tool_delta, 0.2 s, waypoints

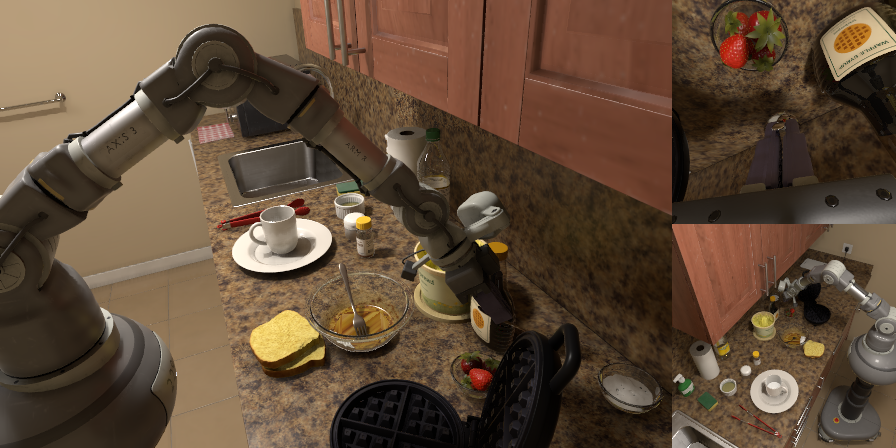R 213 514 583, 54 83 -11, 20 0 98, 7. Camera 667, -5 49 87, 99 10 0

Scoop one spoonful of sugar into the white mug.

R459490540499499500493
